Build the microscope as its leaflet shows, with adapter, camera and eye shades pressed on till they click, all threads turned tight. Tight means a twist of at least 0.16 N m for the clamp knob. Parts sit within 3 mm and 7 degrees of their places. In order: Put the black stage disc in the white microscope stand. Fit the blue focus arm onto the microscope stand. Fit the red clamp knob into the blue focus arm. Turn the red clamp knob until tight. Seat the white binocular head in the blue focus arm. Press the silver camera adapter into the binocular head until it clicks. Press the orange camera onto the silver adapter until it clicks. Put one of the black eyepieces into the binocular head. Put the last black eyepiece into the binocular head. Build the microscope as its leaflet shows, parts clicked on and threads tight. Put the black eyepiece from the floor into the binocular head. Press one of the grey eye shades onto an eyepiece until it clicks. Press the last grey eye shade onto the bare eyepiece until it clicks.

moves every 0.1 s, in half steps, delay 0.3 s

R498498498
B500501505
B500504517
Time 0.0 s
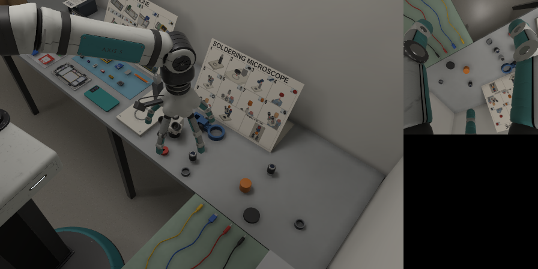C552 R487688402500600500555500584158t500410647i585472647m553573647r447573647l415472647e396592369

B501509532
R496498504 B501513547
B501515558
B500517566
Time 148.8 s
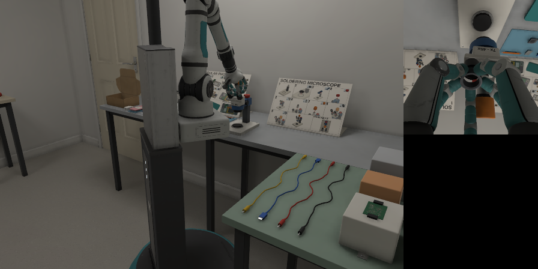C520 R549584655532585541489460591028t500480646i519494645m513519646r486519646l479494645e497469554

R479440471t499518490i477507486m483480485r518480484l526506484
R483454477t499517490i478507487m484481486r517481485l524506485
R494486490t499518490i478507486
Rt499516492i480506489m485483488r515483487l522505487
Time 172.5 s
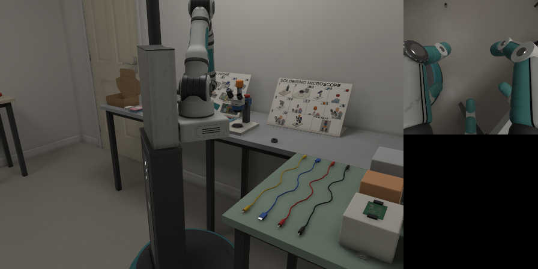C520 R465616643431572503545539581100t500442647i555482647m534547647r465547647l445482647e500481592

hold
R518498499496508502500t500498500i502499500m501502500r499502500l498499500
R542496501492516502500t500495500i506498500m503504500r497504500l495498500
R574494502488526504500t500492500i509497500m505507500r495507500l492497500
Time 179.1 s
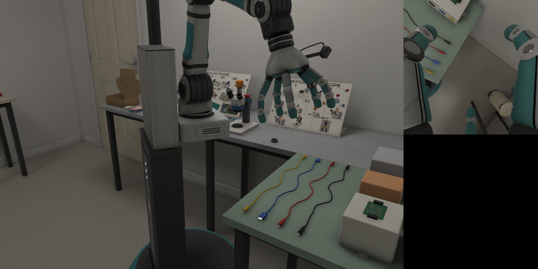C520 R555547428522593472416504446150t500417647i579474647m549567646r451567647l422475646e499470535

R484488489496506502500
hold
hold
hold
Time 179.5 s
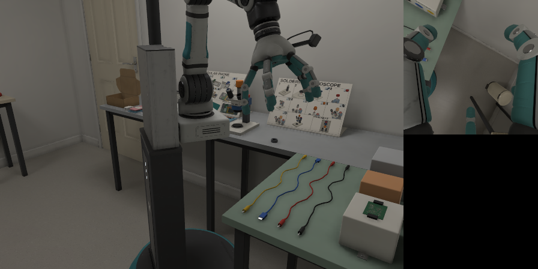C520 R545540420519591464410501456150t500417647i579474647m549567646r451567647l422475646e497469537

hold
B499499497
B497498493
B494497487
B491495482
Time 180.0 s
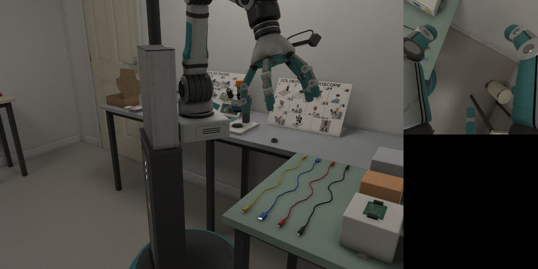C520 R545540420518591463410500457150t500417647i579474647m549567646r451567647l422475646e498469537

B489494476
B487493471
B485492466
B482490462
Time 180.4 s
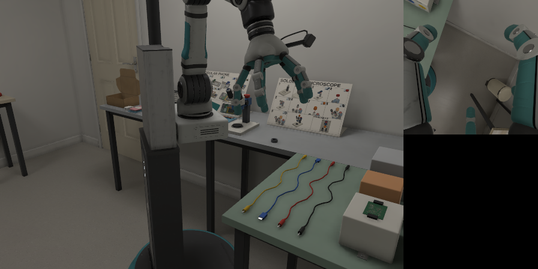C520 R539540416516591463408500460150t500417647i579474647m549567646r451567647l422475646e495469534

B480489457
B478488452
B476487448
B474487444
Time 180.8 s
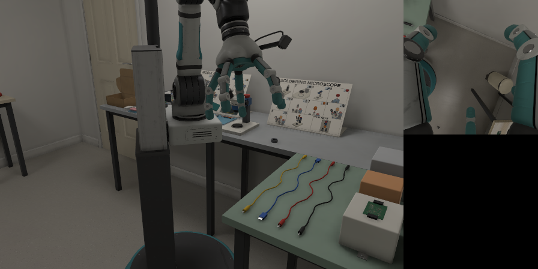C520 R523540406513591461405500468150t500417647i579474647m549567646r451567647l422475646e489469527

B472486440
B471485436
B469484432
B467483429
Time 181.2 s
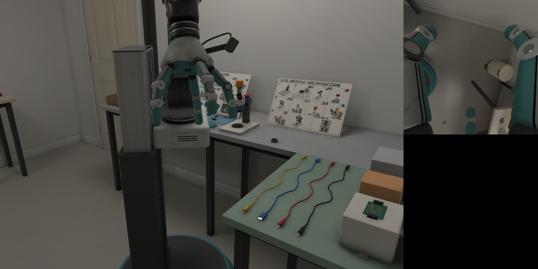C520 R490541392506591460401500485150t500417647i579474647m549567646r451567647l422475646e478469517

B466483426
B465483424
B463482422
B462481420
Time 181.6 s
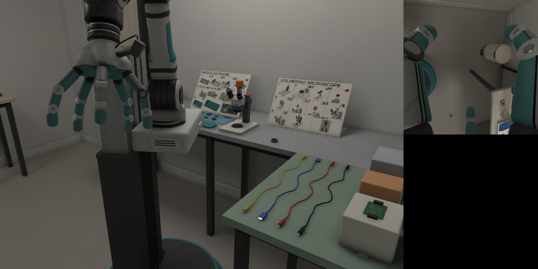C520 R447540382498591459400500506150t500417647i579474647m549567646r451567647l422475646e462469508

B462481418
B462481416
B461481415
B460481415
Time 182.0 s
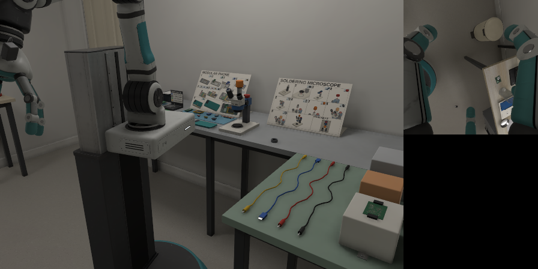C520 R397541383488591461404500529150t500417647i579474647m549567646r451567647l422475646e440469501

B460480415
B460480415
B460481415
B461481416
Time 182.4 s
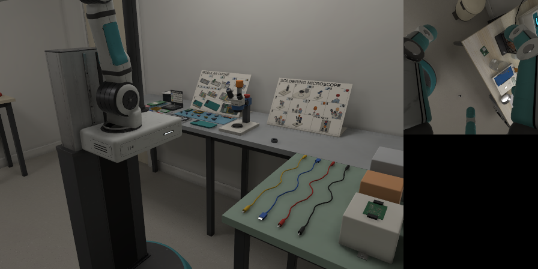C520 R344541397479591465415500553150t500417647i579474647m549567646r451567647l422475646e417469500

B462481417
B462481418
B462482419
B463482422
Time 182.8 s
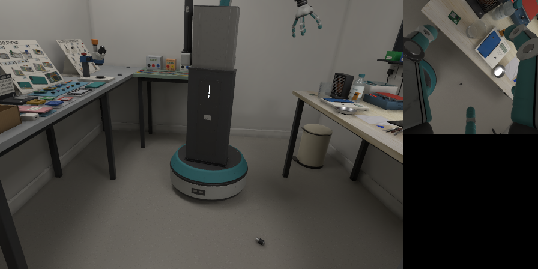C522 R667479651540591494485500401150t500417647i579474647m549567646r451567647l422475646e543408678

B465482424
B466483427
B468484430
B469484433
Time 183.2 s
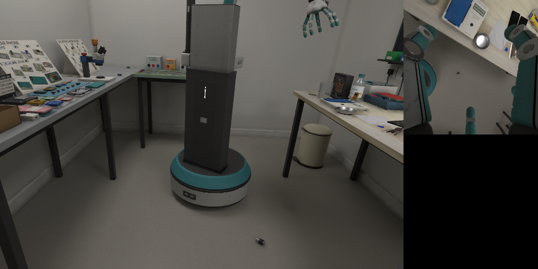C522 R661479599537591485461500408150t500417647i579474647m549567646r451567647l422475646e548408655

B471485436
B472486440
B474487444
B476487448
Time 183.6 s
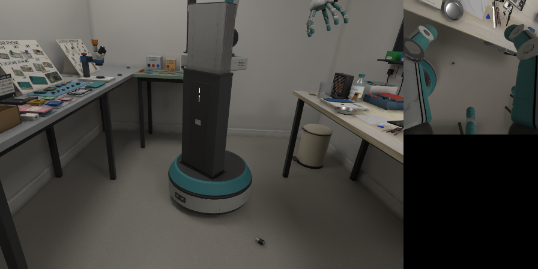C522 R648479561534591478444500417150t500417647i579474647m549567646r451567647l422475646e547408635

B479488453
B481490457
B483491462
B485492467
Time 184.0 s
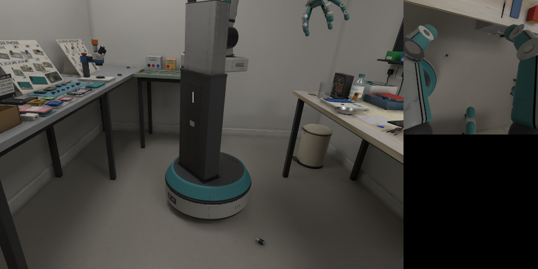C522 R629479528529591472430500428150t500417647i579474647m549567646r451567647l422475646e543408619

B487493472
B490494477
B492495482
B494497488
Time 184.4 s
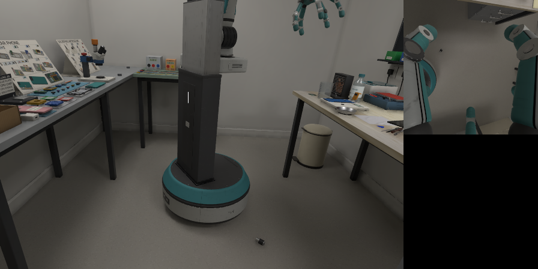C522 R610479505525591468421500439150t500417647i579474647m549567646r451567647l422475646e539408609

B497498493
hold
hold
hold
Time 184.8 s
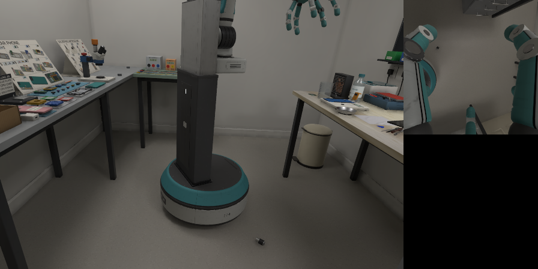C522 R602479496523591467418500443150t500417647i579474647m549567646r451567647l422475646e537408605

hold
hold
hold
R500504500
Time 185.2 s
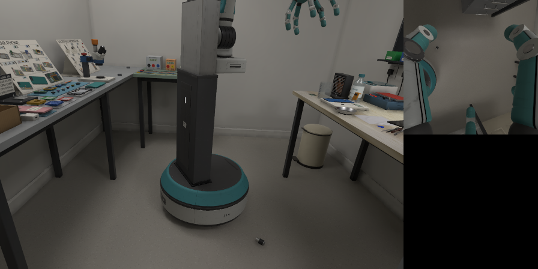C522 R602479496523591467417500444150t500417647i579474647m549567646r451567647l422475646e537408604

R500512500e500512500
R500520503e500524500
R500524503e499530502
R500530500e500534500
R500538500e500538500
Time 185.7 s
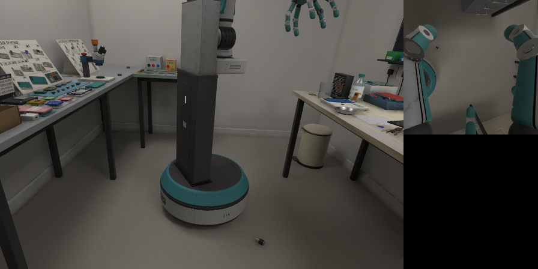C522 R602481496523591467417500444150t500417647i579474647m549567646r451567647l422475646e537408604

R500544500e500540500
R500548503e500540500
R500548503e500540500
R499544502e500540500
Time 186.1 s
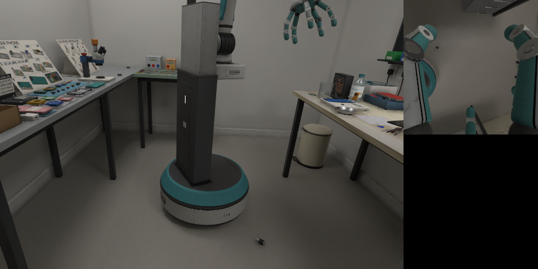C522 R602487496523591467417500444150t500417647i579474647m549567646r451567647l422475646e537416604

R500540500e500540500
R500538500e500540500
R502536501e500540500
R499536502e500540500
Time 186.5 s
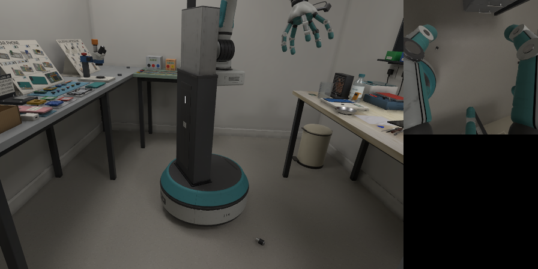C522 R601499496523591467417500444150t500417647i579474647m549567646r451567647l422475646e537425604

R499540502e500540500
R499540502e500540500
R502536501e500540500
R502538501e500540500
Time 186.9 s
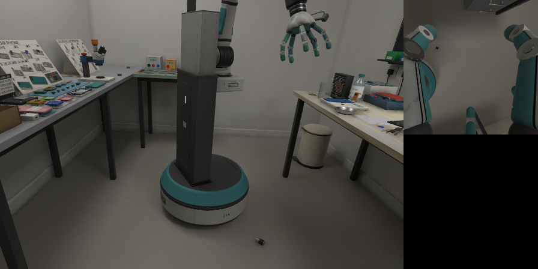C522 R601507496523591467417500444150t500417647i579474647m549567646r451567647l422475646e537434604

R500540500e500540500
R499540502e500540500
R499538502e500540500
R502536501e500540500
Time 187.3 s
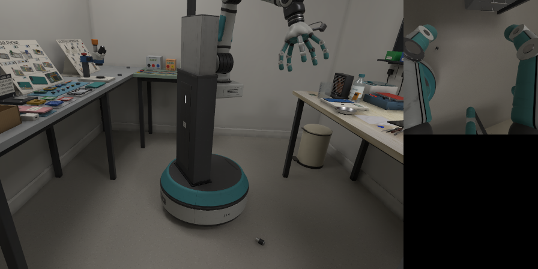C522 R602516496523591467417500444150t500417647i579474647m549567646r451567647l422475646e537442604

R502536501e500540500
R500542500e500540500
R499542502e500540500
R499538502e500540500
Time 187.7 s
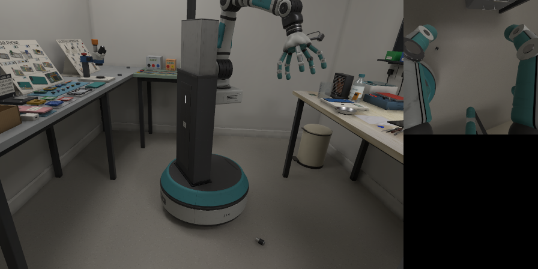C522 R602524496523591467417500444150t500417647i579474647m549567646r451567647l422475646e537451604

R500536500e500540500
R500538500e500540500
R502538501e500540500
R500540503e500540500
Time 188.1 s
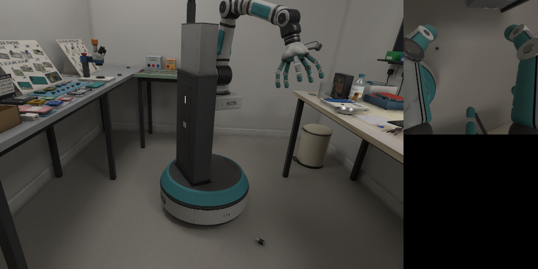C522 R602533496523591467417500444150t500417647i579474647m549567646r451567647l422475646e537460604

R499538502e500540500
R500538500e500540500
R500538500e500540500
R500540500e500540500
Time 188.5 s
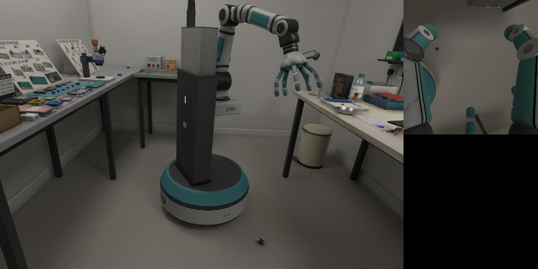C522 R602543496523591467417500444150t500417647i579474647m549567646r451567647l422475646e537469604

R500538500e500540500
R502538501e500540500
R500540503e500540500
R499540502e500540500
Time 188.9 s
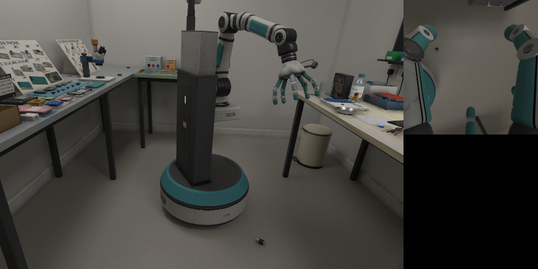C522 R602550496523591466417500444150t500417647i579474647m549567646r451567647l422475646e537478604

R500538500e500540500
R500536500e500540500
R500534500e499540502
R499528502e499540502
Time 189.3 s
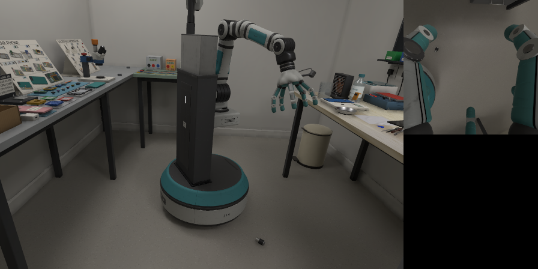C522 R602560496523591467417500444150t500417647i579474647m549567646r451567647l422475646e537487604

R499520502e499530502
R500512500e500516500
Re501506498
R502502501
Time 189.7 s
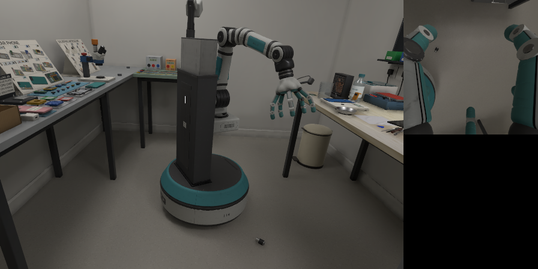C522 R601567496523591467417500444150t500417647i579474647m549567646r451567647l422475646e537495604

hold
hold
R502520501503504500500t500501500i499500500m499499500l501500500
R502542504504508498500t500505500i496501500m497496500r503497500l505501500
R504570505507514498500t500508500i493502500m495494500r505494500l508502500
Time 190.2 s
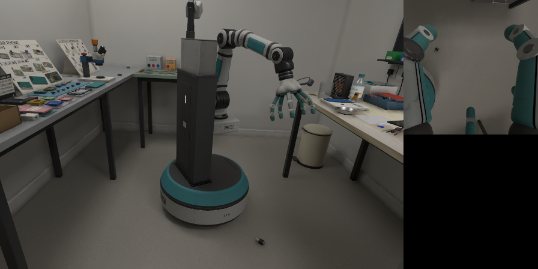C522 R602568496523591467417500444150t500417647i579474647m549567646r451567647l422475646e537498604

R502592507510520497500t500510500i491503500m494492500r506492500l510503500
R504614508512524497500t500508500i490503500m494491500r506491500l510504500
R506624509514526498500t500506500i489504500m493491500r506491500l510504500
R506628509514526498500t500505500i489504500m493491500r506491500l510504500
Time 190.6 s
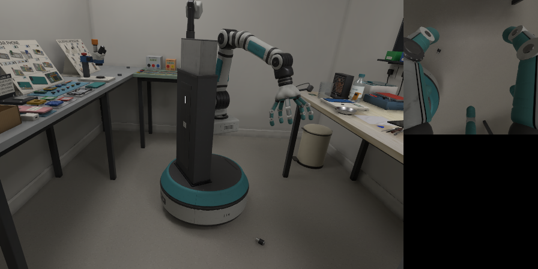C522 R602577497522592468414503449140t500422647i575475647m546563646r454564647l426476646e538498602

R506628509511526498500t500506500i489504500m493491500r507491500l511503500
R506626509511526498500t500507500i489503500m493491500r507491500l511503500
R506626509511526498500t500508500i489503500m493491500r507491500l511503500
R506626509511528498500t500508500i489504500m493491500r507490500l511504500
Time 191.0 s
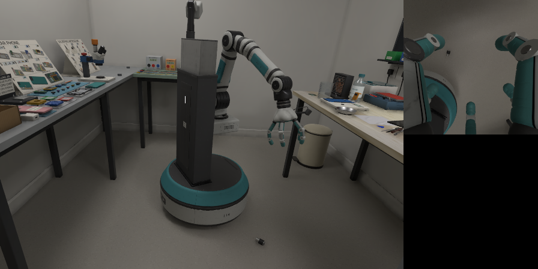C522 R603600498519595473407508465120t500430647i564479647m539554646r460555647l437480646e544500593

R506626509511528498500t500508500i495502500m497496500r503495500l505502500
R506626509510526500500t500509500i495502500m497496500r503496500l505502500
R506626509510526500500t500510500r502497500
R506626509510528500500t500502500i496501500m498497500r503496500l504501500
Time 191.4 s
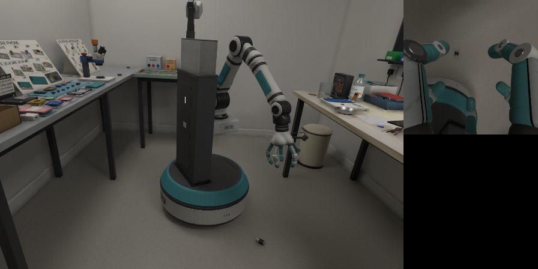C522 R604632500514597479401512488093t500441647i549484647m530542646r469542647l451484646e553507580

R506626509510528500500t500506499i488504498m493490498r508489498l512504498
R506626509510528503500t500503500i499500500m500499500r500499500l500500501
R506626509509528501500t500506499i496501499m498497499r502497499l503501499
R506626509509528501500t500501500i505498501m503504501r497505501l495498501
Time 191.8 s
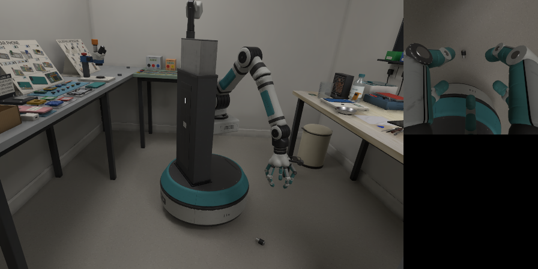C522 R605661502510598485401512510079t500451647i545486647m527538646r472538647l456486647e564519565

R505624511509528501500
R506624509508526503500
R506626509508526503500r499501500
R504626508506524502500l499500500
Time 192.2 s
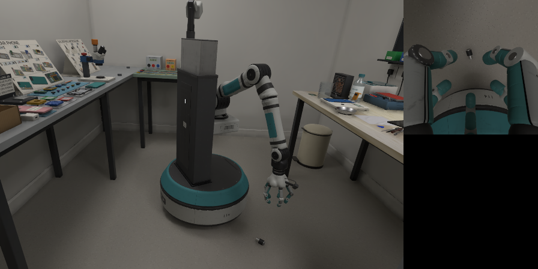C522 R607689504506599491406508532070t500455646i540487646m525534646r475534646l460487646e574539552

R505624506506522502500
R504612505503518502500
R502600504502514501500
R502586504502510501500
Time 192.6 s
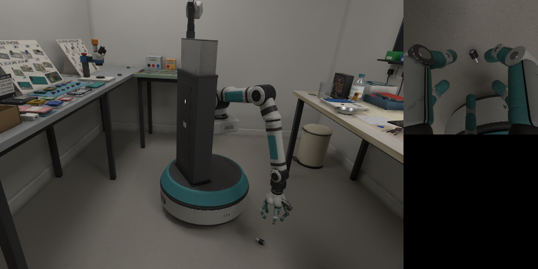C522 R608717506502600497414503550075t500454646i543486647m527537647r473537647l457486647e581563544

R500574503502508501500
R500556500
R500540500
R500520500
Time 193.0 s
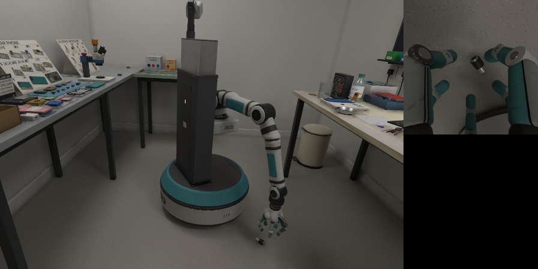C522 R608740507500600500420500560075t500454646i544486647m527537647r473537647l456486647e583585542

hold
hold
hold
hold
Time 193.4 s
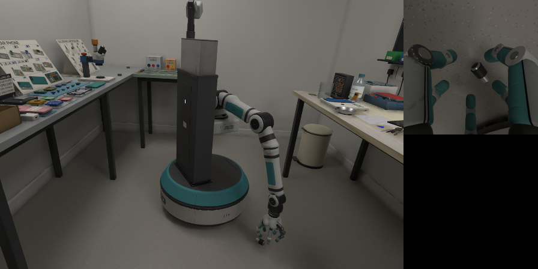C522 R608750507499600501421499561075t500454646i544486647m527537647r473537647l456486647e583595543

hold
hold
R500496500
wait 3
R500516500
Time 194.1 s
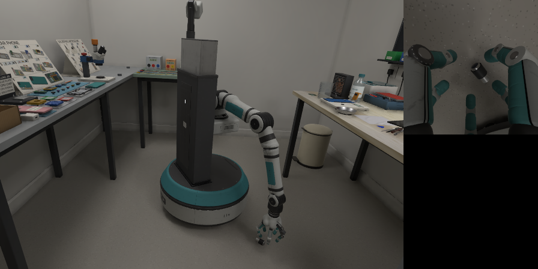C522 R608750507500600500421500561075t500454646i544486647m527537647r473537647l456486647e583595543

R502534501
R500544503498498499500
R502544501
R500544500
R500540500
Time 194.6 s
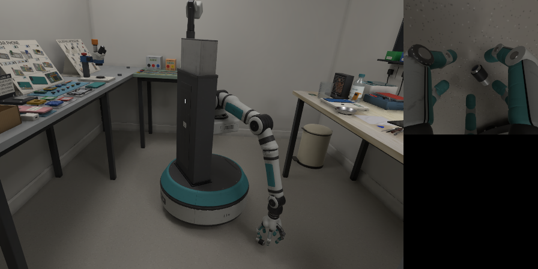C522 R609752507499600500421499561075t500454646i544486647m527537647r473537647l456486647e583599543

R499534502
R500526500
R500514500
hold
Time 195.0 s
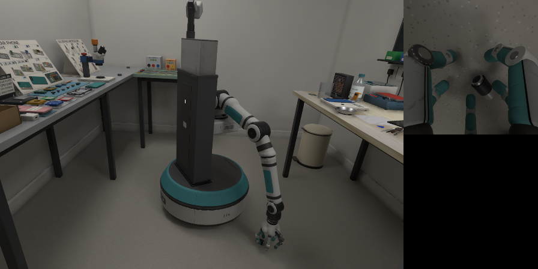C522 R609763507500600500420500561075t500454646i544486647m527537647r473537647l456486647e581610545

hold
R500498500
Rt500501500i498501500m499499500r501498500l502501500
Rt500505500i495502500m497496500r503495500l506502500
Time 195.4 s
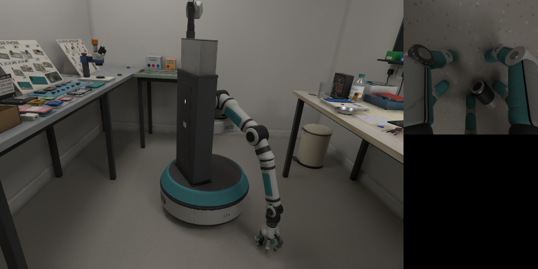C522 R609767508500600500420500561075t500454646i544486647m527537647r473537647l456486647e581614546

Rt500508500i492503500m495493500r505493500
Rt500504500i495502500m497496500r503496500l505502500
Rt500504500i495502500m497496500r503496500l505502500
Rt500501500i498501500m499499500r501499500l502500500
Rt500505499i493502498m496494498r505494498l507502498
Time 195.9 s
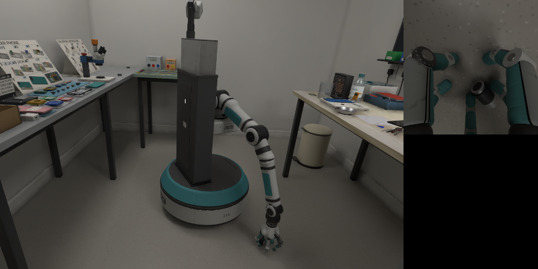C522 R609767508500600500420500561064t500460646i538488647m523532647r477532647l461488647e581614546

Rt500510497i486504495m491488495r509488495l514504495
Rt500515494i480506491m487483491r513483491l520506491
Rr512486492l515505493
Rt500493503i510497504m501508503r499508503l490497504
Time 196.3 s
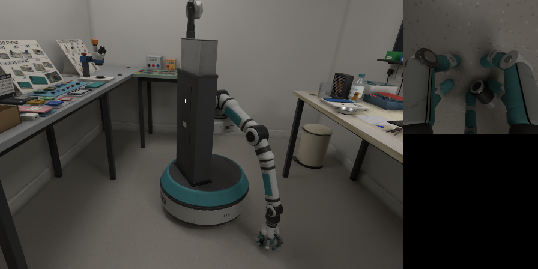C522 R609767508500600500420500561055t500464646i532490646m521528646r479528646l467489646e581614546

Rm504512505r496513505
Rm503513505r496514505
Rm500509502r500510502
Rm498502500r502502500
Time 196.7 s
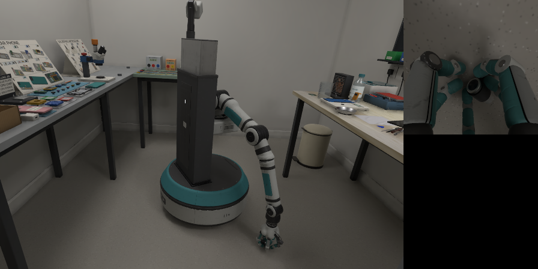C522 R609767508500600500420500561044t500471644i523492643m521522645r479521645l476492643e581614546

Rm498498499r503498499
hold
Rm499497499r501497499
Rm498498499r501497499
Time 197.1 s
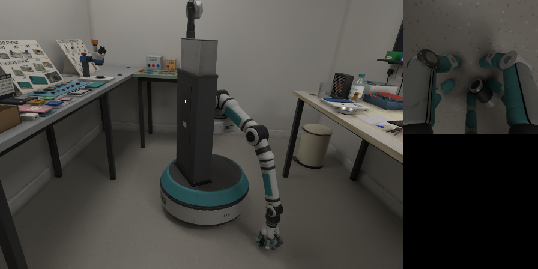C522 R609767508500600500420500561059t500465646i533489646m522532647r478532647l467489646e581614546

hold
Rm498498500r502498500
Rr502499500
Rm498499500
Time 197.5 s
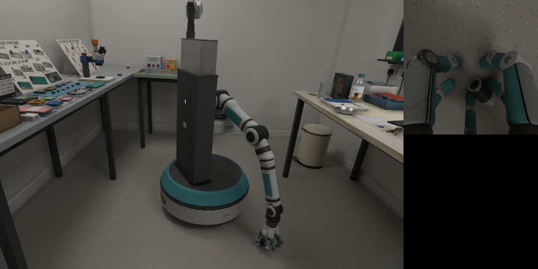C522 R609767508500600500420500561056t500465646i533489646m522529646r478529647l467489646e581614546

R500494500
R500488500r502500499
R501482498
R500476500r503500499
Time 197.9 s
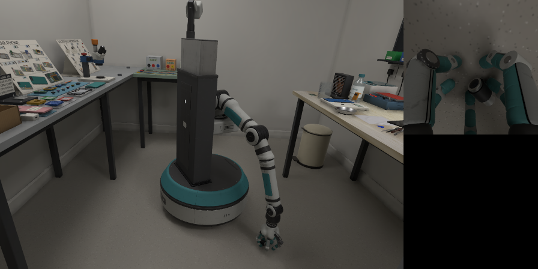C522 R609767508500600500420500561054t500465646i533489646m521528647r479528647l467489646e581614546

R500468500r503500500
R499462502m497500499
R499464502
R500470500m497501499
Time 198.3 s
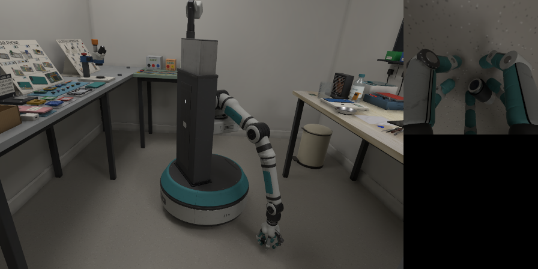C522 R609763507500600499420501561054t500465646i533489646m521528647r479528646l467489646e581610545

R500482500
R500492500
hold
hold
